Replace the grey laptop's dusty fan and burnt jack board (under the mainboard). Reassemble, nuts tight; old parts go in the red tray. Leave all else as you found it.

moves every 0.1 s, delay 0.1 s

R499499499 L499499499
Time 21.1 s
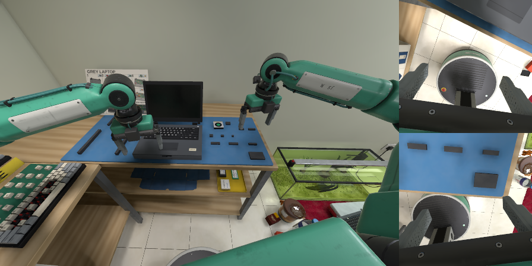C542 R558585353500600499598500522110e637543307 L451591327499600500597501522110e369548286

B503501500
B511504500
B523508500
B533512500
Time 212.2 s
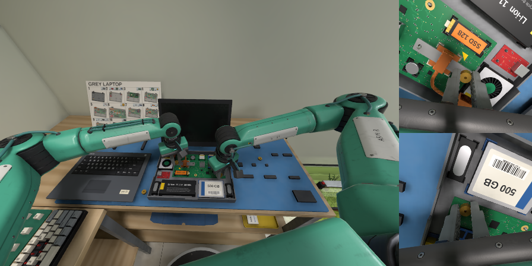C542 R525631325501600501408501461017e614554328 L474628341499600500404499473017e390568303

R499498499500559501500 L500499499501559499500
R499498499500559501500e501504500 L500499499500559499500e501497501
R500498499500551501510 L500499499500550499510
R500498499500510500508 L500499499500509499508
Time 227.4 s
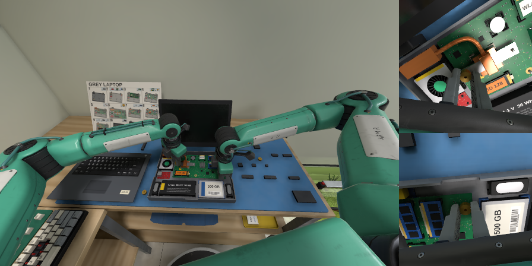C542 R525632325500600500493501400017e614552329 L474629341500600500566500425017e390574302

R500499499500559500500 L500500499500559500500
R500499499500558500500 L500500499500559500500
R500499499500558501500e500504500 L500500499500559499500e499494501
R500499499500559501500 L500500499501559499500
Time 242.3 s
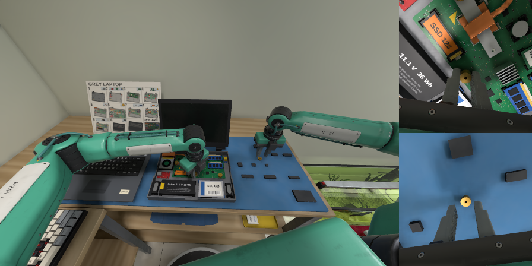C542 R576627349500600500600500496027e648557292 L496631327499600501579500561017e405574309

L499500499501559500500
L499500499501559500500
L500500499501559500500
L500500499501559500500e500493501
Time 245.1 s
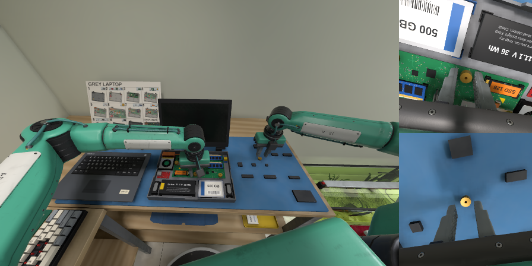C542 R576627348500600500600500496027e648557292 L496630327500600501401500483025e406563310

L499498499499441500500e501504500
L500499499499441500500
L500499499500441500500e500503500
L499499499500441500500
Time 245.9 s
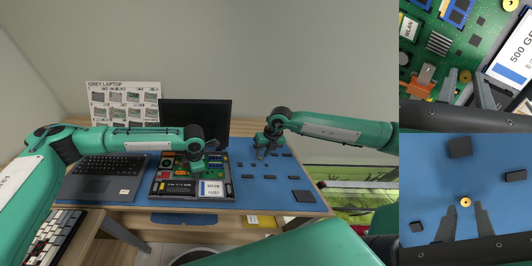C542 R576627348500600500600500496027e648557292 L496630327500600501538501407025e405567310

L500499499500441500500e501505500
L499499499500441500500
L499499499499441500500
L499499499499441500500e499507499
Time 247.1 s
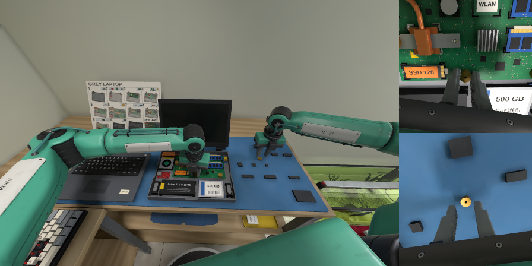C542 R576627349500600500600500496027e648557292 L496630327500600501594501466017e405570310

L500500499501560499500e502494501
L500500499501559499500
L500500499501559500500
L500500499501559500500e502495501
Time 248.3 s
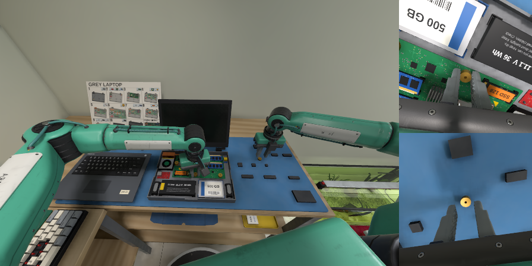C542 R576628348500600500600500496027e648557292 L496631327499600500401499489017e406564310

L500499499501559499500
L500499499500551499510e502496501
Re500504501 L500499499500510500508
L500499499500465500500
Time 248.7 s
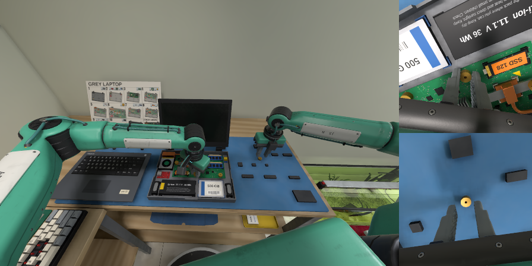C542 R576627348500600500600500496027e649556292 L496629327499600500420499560025e406560311

L499499499500445499500
L498501499500441499500
L499499499500441500500
L500499499499441500500
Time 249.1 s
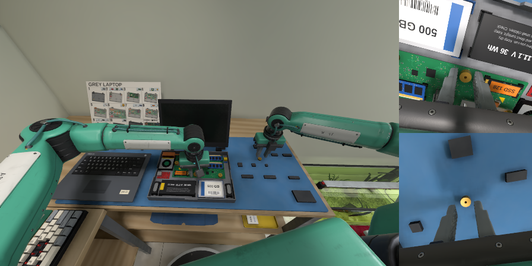C542 R576628348500600500600500496027e649558292 L496631327500600501401500484025e406563310

L500499499499441500500
L499499499500440500500e500502500
L499499499500440500500
L500499499499441500500
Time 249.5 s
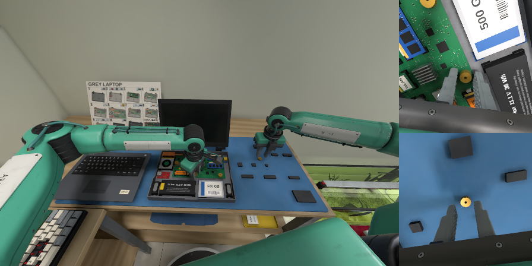C542 R576627348500600500600500496027e648557292 L496630327500600501452501412025e405564310

L500499499499441500500e500504500
L499500499499441500500
L499499499499441500500
L499499499499441500500
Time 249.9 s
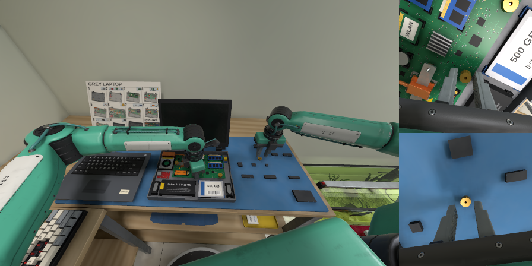C542 R576627348500600500600500496027e648558292 L496630327500600501538501408025e405566310

L499499499500441500500e501503500
L499499499500441500500
L500499499499441500500
L500500499499441500500
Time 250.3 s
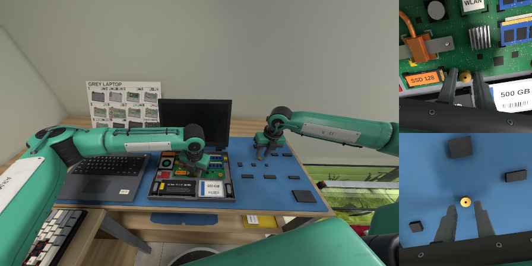C542 R576627348500600500600500496027e648558292 L496630327500600501596500472025e405568310

L499500499500441500500e499507499
L499499499500449500475
L499499499500491500500
L500499499500536499500e501494501
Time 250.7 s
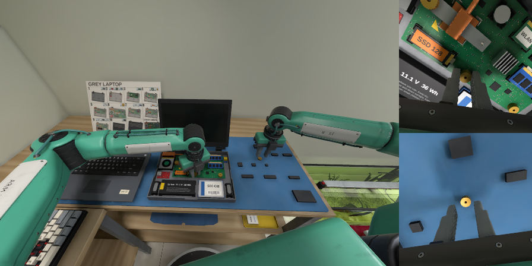C542 R576627348500600500600500496027e648558292 L496630327499600501589500545017e405572309

L500499499501556500500
L500499499501559500500
L500499499501559500500
L500499499501559500500e501493501
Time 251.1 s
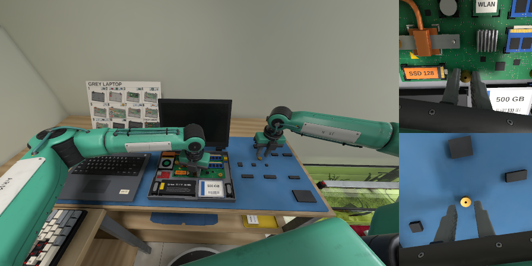C542 R576627348500600500600500496027e648558292 L496630327499600501594501466017e405569310

L500499499500559500500
L500499499500559500500
L500499499501559500500e499496500
L499499499501559499500
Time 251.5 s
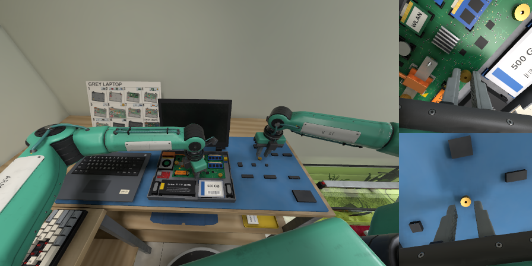C542 R576627348500600500600500496027e648558292 L496630327499600500532501405017e406567310

L499499499501559499500e499494500
L499499499501559500500
L500499499501559500500
L500499499501559500500
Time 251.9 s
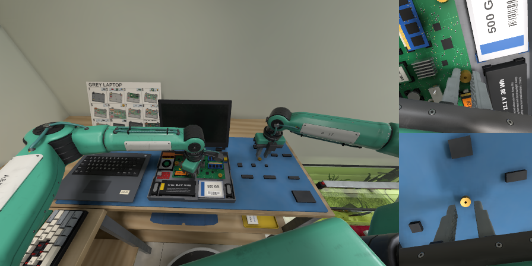C542 R576628348500600500600500496027e648558292 L496631327500600500446500416017e405565310

L500499499501559500500e501494501
L500499499501559499500
L500499499501559499500
L500499499501559499500e499496500
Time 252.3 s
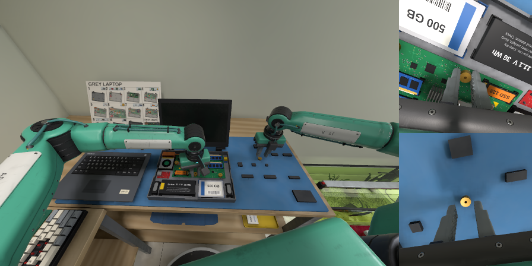C542 R576627348500600500600500496027e648558292 L496630327499600500401499489017e406563310

L500499499501559499500
L500499499501555499500
L500499499501534499500
L500499499501512499500
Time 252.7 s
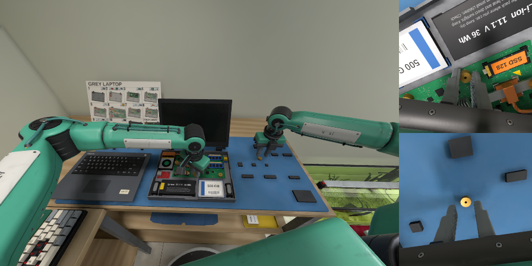C542 R576627348500600500600500496027e649558292 L496630327499600500425499566017e406561310

hold
L500499499500500500500
hold
L500499499500496500510
L500499499500475500508e500501500
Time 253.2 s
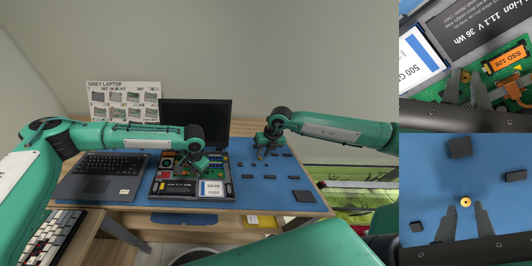C542 R576627348500600500600500496027e649557292 L496630327499600501427499569018e406561310

L500499499500453500500
L499499499500443500500e500503500
L499500499499441499500
L499499499499441499500e501502500
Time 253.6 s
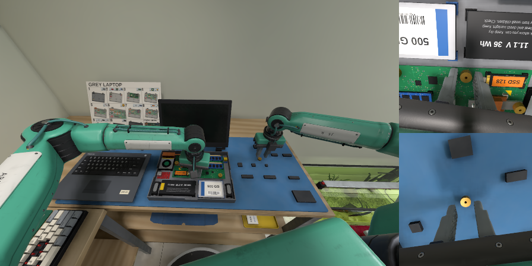C542 R576628348500600500600500496027e648557292 L496630327500600501400500506025e406563310

L499499499499441500500
L499499499500441501500
L499500499500441501500
L500499499500441500500e500504500
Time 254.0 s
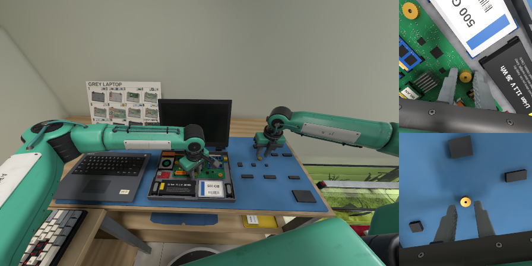C542 R576627348500600500600500496027e648558292 L496630327499600501433500426025e405564310

L500499499500441500500
L499499499499441500500
L499499499499441499500e499505499
L499499499500441500500
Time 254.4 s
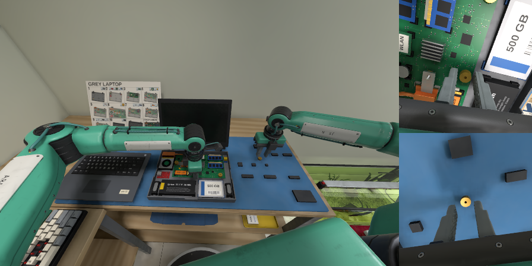C542 R576627348500600500600500496027e648558292 L496630327500600501516501401025e405566310

L499500499500441500500
L500500499499441500500e500506500
L500499499499441500500
L500499499500441500500
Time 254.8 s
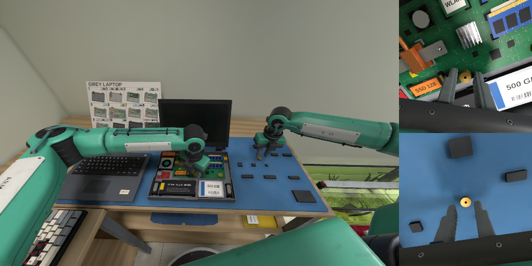C542 R576627348500600500600500496027e648557292 L496630327500600500587501451025e405568310

L499499499500441500500
L499499499500441500500e499506499
L499499499500449500475
L500499499500490499500
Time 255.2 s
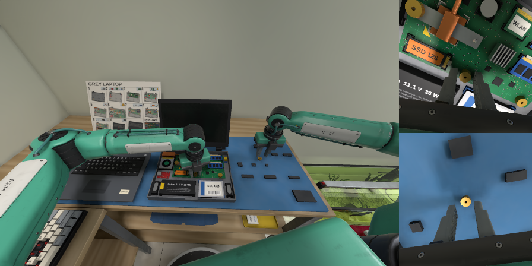C542 R576627348500600500600500496027e648558292 L496630327499600501593500536025e405571310

L500500499500535499500e501495501
L500500499501556500500
L500500499501559500500
L500500499500559500500
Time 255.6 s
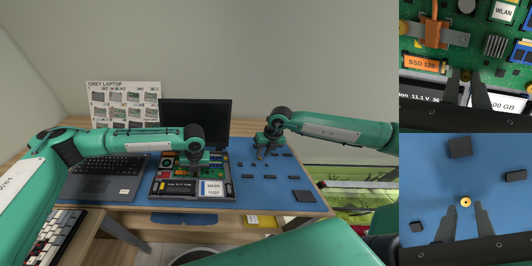C542 R576627348500600500600500496027e648558292 L496630327499600501599501488017e405569310

L500500499500559500500e501494501
L500500499501559499500
L500500499501559499500
L500500499501560500500e502494501
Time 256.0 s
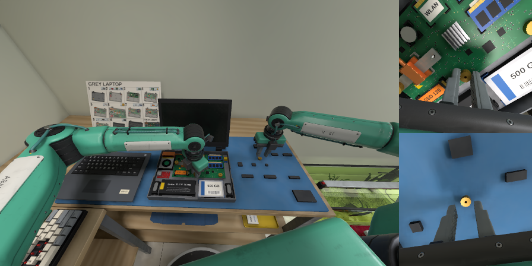C542 R576627349500600500600500496027e649558292 L496630327500600501553501415017e405567310

L500500499501559500500
L500500499501559500500
L500500499501559500500
L500499499501559500500e502495501
